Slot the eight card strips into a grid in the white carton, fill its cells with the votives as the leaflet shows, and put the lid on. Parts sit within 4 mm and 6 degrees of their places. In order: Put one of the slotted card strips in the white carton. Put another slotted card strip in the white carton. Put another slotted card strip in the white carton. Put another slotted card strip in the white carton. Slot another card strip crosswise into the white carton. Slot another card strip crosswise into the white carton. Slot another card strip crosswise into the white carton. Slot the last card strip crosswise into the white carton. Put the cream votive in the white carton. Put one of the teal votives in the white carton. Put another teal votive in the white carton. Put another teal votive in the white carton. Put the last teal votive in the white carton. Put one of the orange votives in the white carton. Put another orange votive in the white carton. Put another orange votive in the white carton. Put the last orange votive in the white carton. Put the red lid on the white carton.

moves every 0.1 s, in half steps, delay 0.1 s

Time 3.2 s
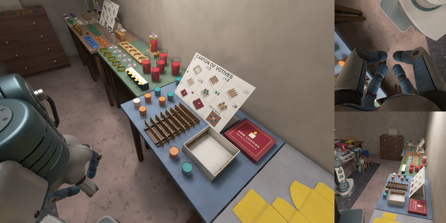C547 R450599282500600500415500552024t500478657i521500658m500521658r479500658e467543214

B500500558
B500500548
R502500499 B500500538
B500500525
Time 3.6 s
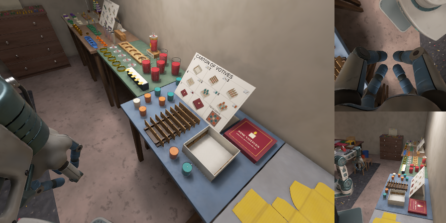C547 R438599286500600500407500537024t500478657i521500658m500521658r479500658e466543223

B500500512
B504500507
B512500516
R501500504 B522501532
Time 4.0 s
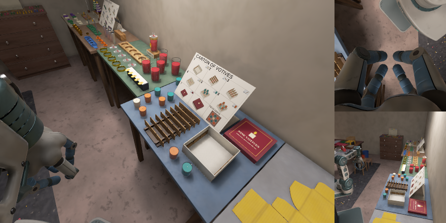C547 R436599287500600500406500533024t500478657i521500658m500521658r479500658e466543226

B532501548
B539502558
R499502503 B544503566
B548503570
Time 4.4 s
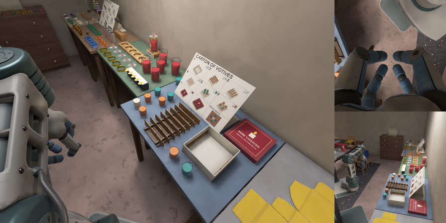C547 R429599304500600500402500519024t500478657i521500658m500521658r479500658e468543245

R498500501 B549503569
B546503566
B541502560
B534502549
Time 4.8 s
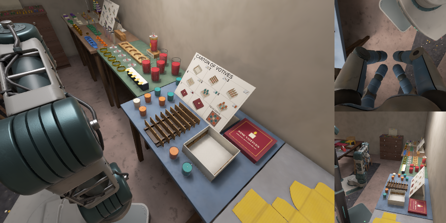C547 R415599324500600500400500497024t500478657i521500658m500521658r479500658e466543275

B526501537
B516501521
hold
R503498497 B503500494
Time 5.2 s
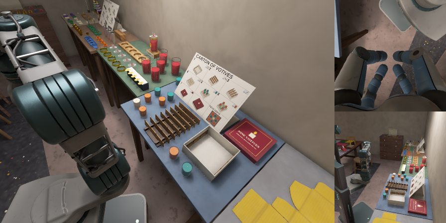C547 R407599333500600500401500488024t500478657i521500658m500521658r479500658e462543291

B505500483
B510500473
B514500463
R501500502 B517500454
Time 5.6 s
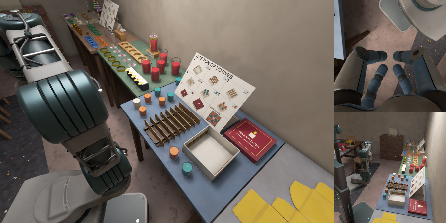C547 R411599336500600500400500494024t500478657i521500658m500521658r479500658e463543292

B520499446
B523499439
B525499433
B527498427
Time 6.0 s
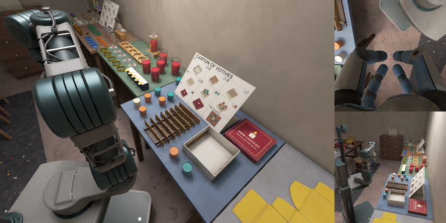C547 R423599347500600500401500510024t500478657i521500658m500521658r479500658e467543294

R502500499 B529498422
B530498420
B530498419
B531497418
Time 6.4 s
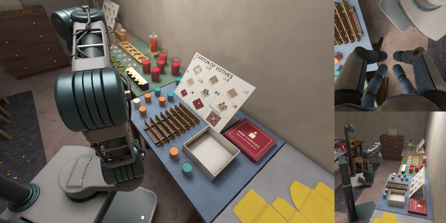C547 R443599357500600500406500533024t500478657i521500658m500521658r479500658e473543296

B530497420
B529498424
B528498429
R500500500 B526498433
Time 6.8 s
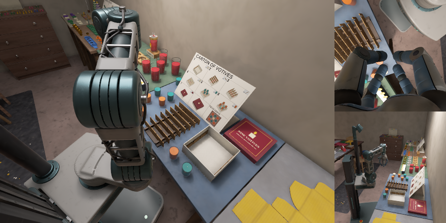C547 R465599363500600500416500554024t500478657i521500658m500521658r479500658e480543296

B523498439
B520498447
B518499456
B514499465
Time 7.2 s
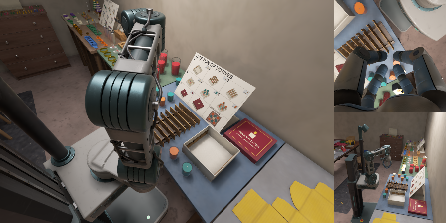C547 R483599363500600500427500569024t500478657i521500658m500521658r479500658e485543295

B510499474
B507499483
R498500501 B503499493
hold
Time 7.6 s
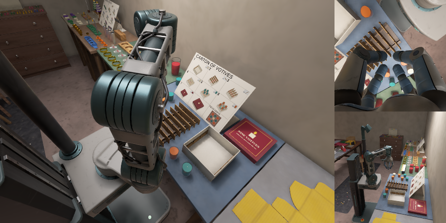C547 R490599363500600500432500574024t500478657i521500658m500521658r479500658e487543295

R497498499
hold
hold
hold
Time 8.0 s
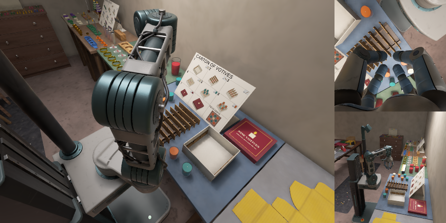C547 R489599363500600500432500574024t500478657i521500658m500521658r479500658e488543295

B500500500
hold
Re496500491
hold
Re497500486
hold
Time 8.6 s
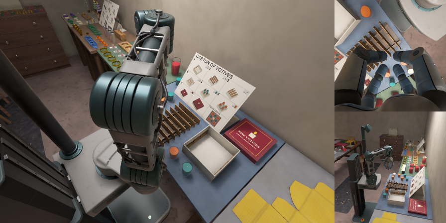C547 R489599363500600500432500574024t500478657i521500658m500521658r479500658e487542294

R498504501500498500500e508502488
R498514501500492500500e522504489
R499534498500484500500e525506492
R500554500502476499500
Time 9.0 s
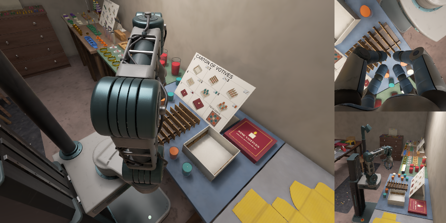C547 R489601363500600500431500572024t500478657i521500658m500521658r479500658e488543292

R498572501500470500500
R496582501500466500500
R499586503500466500500
R498584501502466499500
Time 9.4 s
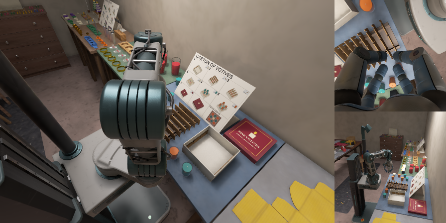C547 R489615363499600500417500556024t500478657i521500658m500521658r479500658e491543292

R498584501502464499500
R496584501502464499500
R498580501500466500500e493496531
R497574499500470500500
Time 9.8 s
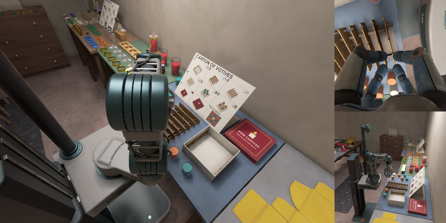C547 R489633364500600500406500533024t500478657i521500658m500521658r479500658e491543296

R497558499502476499500
R499538503502484499500
R500518500
R499506498
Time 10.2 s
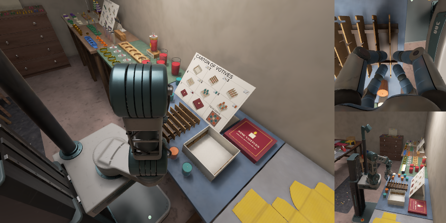C547 R488646364500600500401500515024t500478657i521500658m500521658r479500658e491542303

hold
hold
R501512502500498500500
R501526502
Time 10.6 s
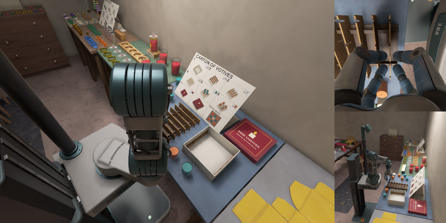C547 R488647364500600500401500515024t500478657i521500658m500521658r479500658e491542303

R499536503
R500540500501500502500e489502528
R500536500e489504521
R499526498
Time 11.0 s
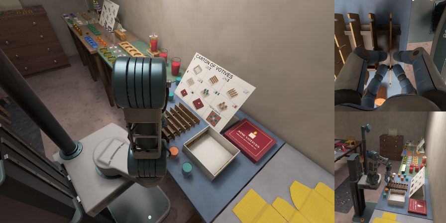C547 R488655364500600500401500514024t500478657i521500658m500521658r479500658e490543308

R500514500
R500504500
hold
hold
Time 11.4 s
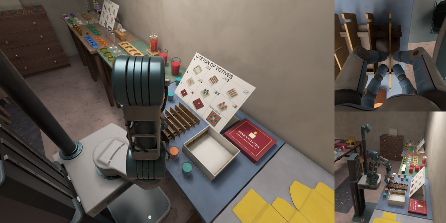C547 R488657364499600500401499514024t500478657i521500658m500521658r479500658e489543311

Rt500505500i494500500m500494500r506500500
hold
Rt500505500i494500499m500494499r506500499
Rt500505500i494500499m500494499r506500499
Rt500505500i494500500m500494500r506500500
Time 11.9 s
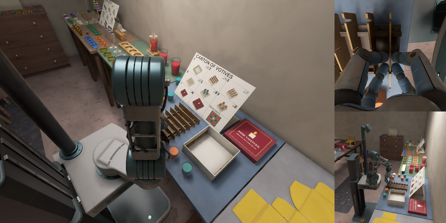C547 R488657364499600500401499514014t500483657i516500658m500516658r484500658e489543311

Rt500505500m500498500r501500500
Rt500503498i495500497m500495497r505500497
Rt500508495i487500492m500487492r514500492
Rt500513492i480500487m500479487r521500487
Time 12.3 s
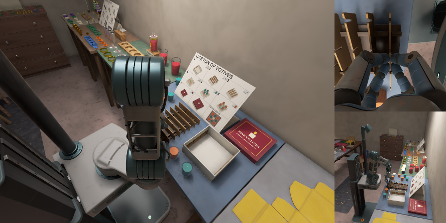C547 R488657364499600500401499514008t500487658i513500658m500513658r486500658e489543311

Rt500513492i479500486m500478486r522500486
R500498500m500479487r521500487
R500488500
R500474500
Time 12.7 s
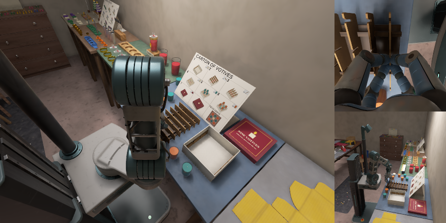C547 R488657364499600500401499514004t500488656i511500657m500511656r488500657e489543311

R500454500
R502438499
R507432497
R517438489499500503500
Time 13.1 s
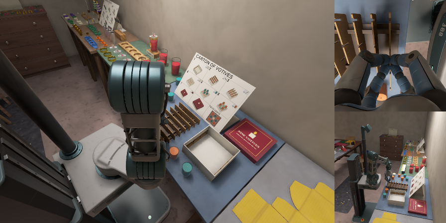C547 R488648364499600501401499514005t500488656i511500656m500511656r488500657e490543304

R541458478498500505500
R563480464497498508500
R580494453495498510500
R591500447496498512500
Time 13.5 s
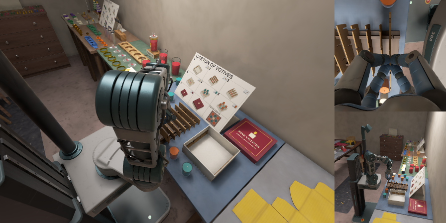C547 R496639359496600500401496513004t500488656i511500656m500511656r488500657e488543295

R595502445498498512500
R595500445498498512500
R593500446495498510500
R595500445495500510500
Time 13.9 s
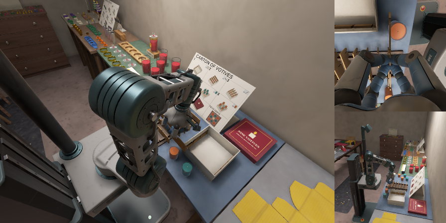C547 R515639347486599498402487512004t500488656i511500656m500511656r488500657e487543296

R595502445491498510500
R593502446487498510500
R585504454480496508500
R575504462478496504500
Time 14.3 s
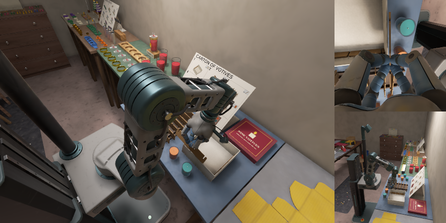C547 R534639335478597493403478511004t500488656i511500656m500511656r488500657e497544301

R552506475483498500500
R530508484488500498500
R512506493
R504502500497498499500
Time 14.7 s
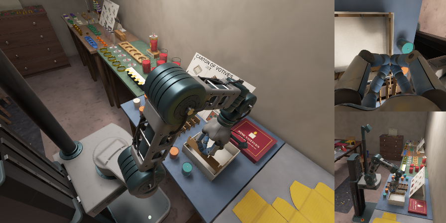C547 R546640327474595482404476513004t500488656i511500656m500511656r488500657e506547307

hold
hold
R499500503499500498500
hold
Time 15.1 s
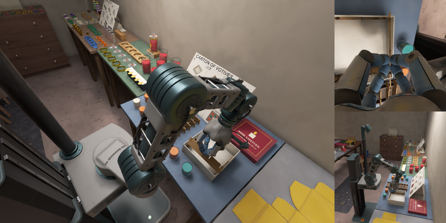C547 R547640327475595481403477512004t500488656i511500656m500511656r488500657e507547307

R497502503t500511494i480501487r521501487
R495504509500502500500
R493512509
R496526506502502499500e508510499
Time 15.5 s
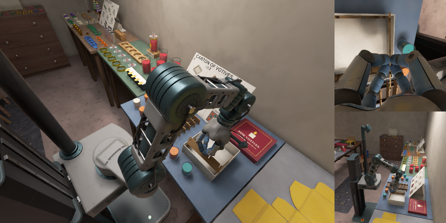C547 R546641328475595481403477513005t500488656i511500656m500511656r488500657e507547308

R499538503
R499542498
R500540500
R500530500
